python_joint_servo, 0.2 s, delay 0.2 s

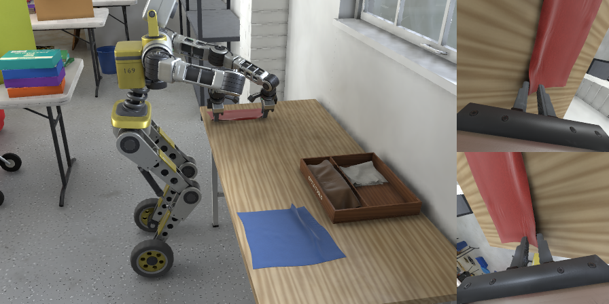R joints 83 27 -114 121 -115 44 100, 295 23 27, -1 45 -89, 2 -89 -45, 18. L joints 78 -16 -106 29 77 -94 -131, 528 29 28, -1 46 -89, -2 89 46, 18. Torso joints 322. Base. Camera 90 -1918 866, 12 88 -47, 99 -14 0
right.servo_j([1.450, 0.470, -1.984, 2.114, -2.006, 0.772, 1.748])
right.gripper.move(0.018)
left.servo_j([1.359, -0.286, -1.846, 0.501, 1.344, -1.645, -2.282])
left.gripper.move(0.018)
torso.move(0.322)
base.move(0.000, 0.000, 0.000)

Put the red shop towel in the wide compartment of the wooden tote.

right.servo_j([1.521, 0.434, -1.963, 2.130, -1.907, 0.872, 1.748])
right.gripper.move(0.022)
left.servo_j([1.410, -0.176, -1.782, 0.687, 1.376, -1.637, -2.214])
left.gripper.move(0.022)
